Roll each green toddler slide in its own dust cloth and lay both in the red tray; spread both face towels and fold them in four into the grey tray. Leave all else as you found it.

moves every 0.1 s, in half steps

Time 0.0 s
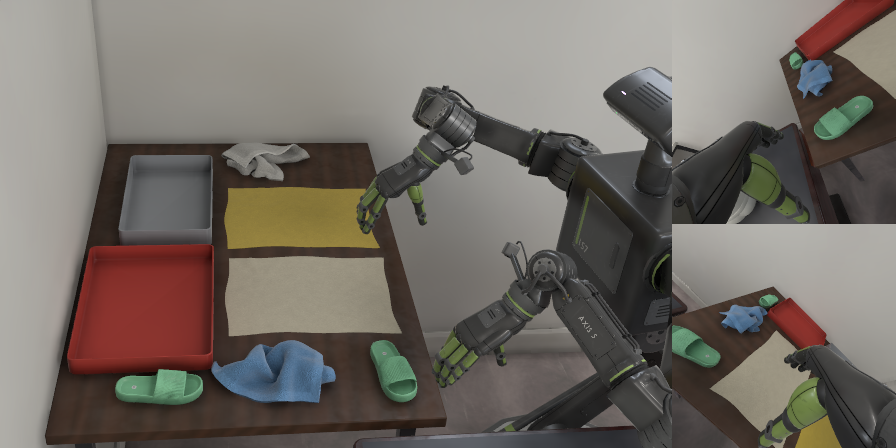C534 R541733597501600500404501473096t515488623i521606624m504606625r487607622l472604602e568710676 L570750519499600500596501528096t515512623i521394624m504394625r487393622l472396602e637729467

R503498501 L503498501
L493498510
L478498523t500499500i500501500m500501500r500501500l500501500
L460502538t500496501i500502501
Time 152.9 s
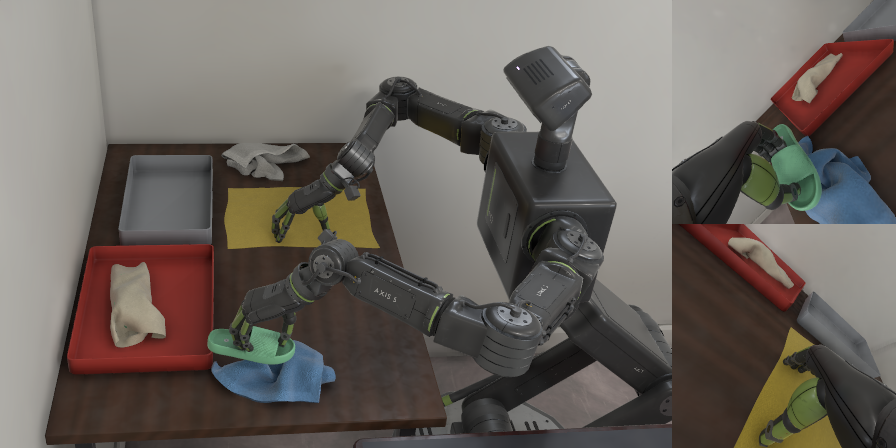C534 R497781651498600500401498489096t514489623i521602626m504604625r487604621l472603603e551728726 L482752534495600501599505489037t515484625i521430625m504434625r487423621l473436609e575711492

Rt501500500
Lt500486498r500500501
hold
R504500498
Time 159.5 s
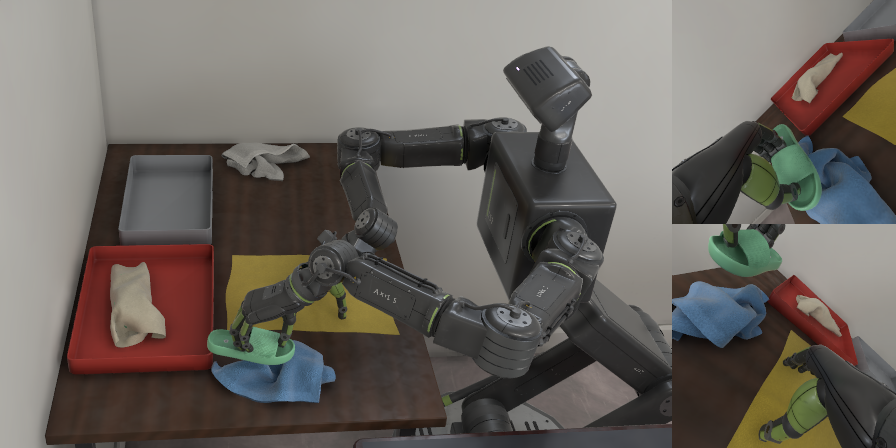C534 R505777580498600500401498489094t517494624i521600626m504604625r487604621l472602603e526729660 L482752534495600501599505489037t515484625i521430625m504434625r487424622l473436609e575711492

R501446513500498500500i500502499m500498500r500498500l500499501 L503496503500506500500
R503448525500496500500l501498502 L504498505500512500500
R506456541500496500500t499501501i500504499m500497500r500497500l501497502 L506498508500516500500
R507462558499494498500l500498501 L508498512500516500500
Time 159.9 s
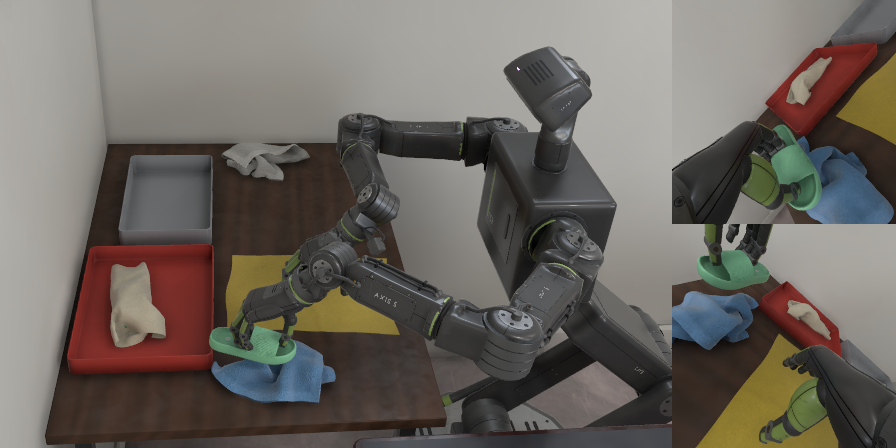C534 R506767587499600500401499486094t515492624i521600626m505602625r487602621l473599605e525723666 L483752534495600501598505480037t515484625i521430626m504434625r487424621l473436609e575712491

R510468570499494498500t500503500i500502499m500497500r500497500l500499500 L510496513501516502500
R510470579500494500500t500502500i500498500 L512496517501518502500
R512472583502494499500t500503500i500496500m499496500r500497500l499500500e513494580 L515498517500518500500
R513474580501494497500t500504501i500498500m499498500e517496580 L514498520500518500500
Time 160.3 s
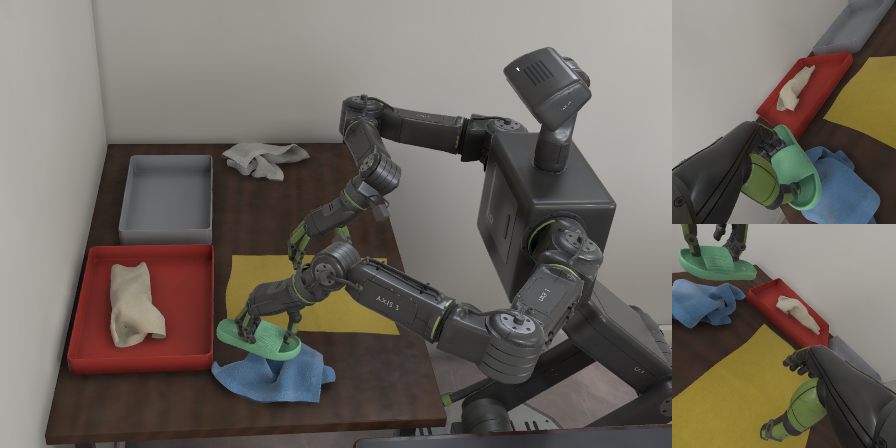C534 R507761601499600500402499482089t515495624i521599626m504599625r487599621l473596607e527720683 L485752537495600502595506469037t515484625i521430626m504434625r487424621l473436609e576713491

R512476578501494497500t500503500i500499500m500497500r500497500l499501500e521494580 L514498520500518500500
R511474576500494500500t500504500i500499500m500499500e526494576 L515498524500522500500
R512476569500496500500t500500499m500497501r500497500l500499500 L515502528500526500500
R512474569502496499500t499500500m500499500l500499500 L517502536500528500500
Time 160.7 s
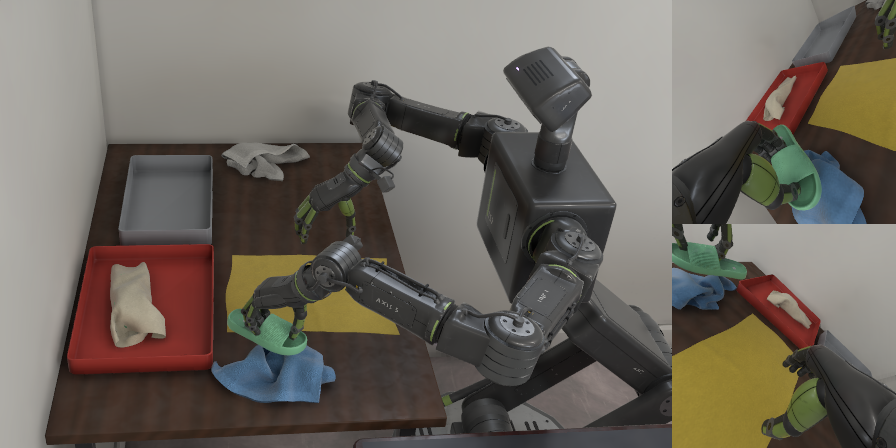C534 R510756618500600499402499478082t515500624i521597626m504596625r487596621l472596607e533719700 L488752542495600503588505453037t515484625i521430626m504434625r487424621l473436609e576714490

R514474568502496499500t500506501i500497500m500497500r500497500l500498501 L517500543500530500500
R514476568500496500500t500503500i500496500m500497500 L521502550500532500500
R514478568500496500500t500503500i500496500m500496500r500497500l500498501 L521504556500530500500t500486498i500507499r501501500e486502508
R515480566i500496500 L520504559500530500500e480496514
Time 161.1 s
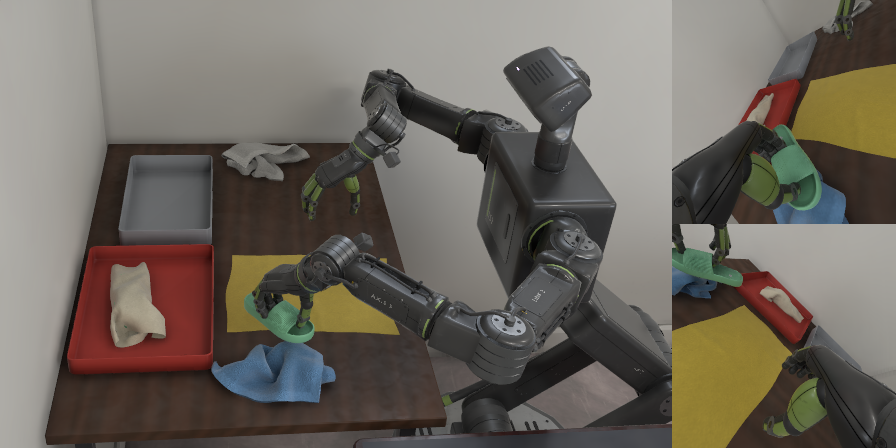C534 R513751634500600500403500475075t515503625i521593626m504592625r487592621l472593608e541718714 L492754554496600504573505432037t515484625i521430626m504434625r487423621l473436609e573715492

R515482566502496499500t500503500i500499500r500497500l500498501 L521504561500530500500
R514484560t500501500i500499500m500498500 L522506558500530500500
R512486556500496500500t500503500i500499500 L522506558502530499500
R513488551t500500499 L520508557502530499500
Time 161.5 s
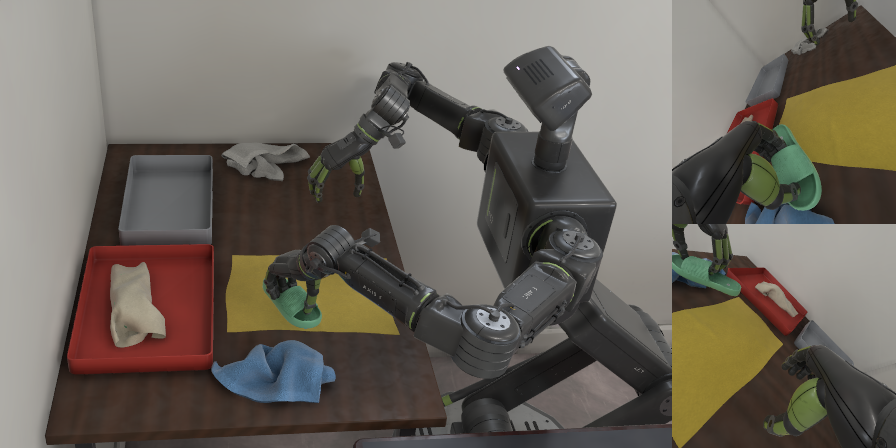C534 R515748646500600500404500472071t515505625i521591626m504590625r487590621l472592608e552718726 L496755565497600504558505419037t515484624i521430626m504434625r488423621l473436609e568716495

R514490549500498500500t500504500i500499500m500499500 L520508557501530502500
R513492547t500499500i500499500 L520510559501530502500
R512492545500498500500 L522510558502532499500
R513492542 L520512559502532499500e468506530
